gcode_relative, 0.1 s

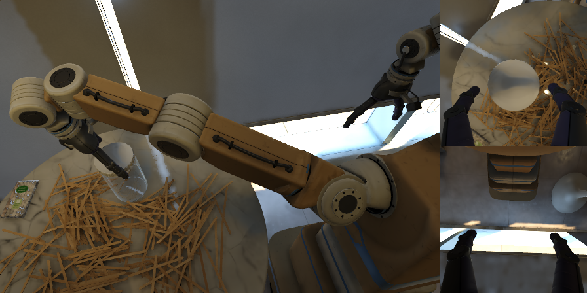R 284 13 167, 0 0 -100, 0 100 0, 126, tips 0 -74 146, 0 74 147. L 291 726 183, 16 -21 -96, -87 -50 -4, 122, tips 0 70 146, 0 -69 146. Camera -140 518 728, 59 -10 -80, -19 -98 -1

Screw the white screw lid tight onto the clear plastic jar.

T2 G91 G1 X-3.0 Y0.9 Z5.5 A-0.4 B-2.4 C3.0 S124.2
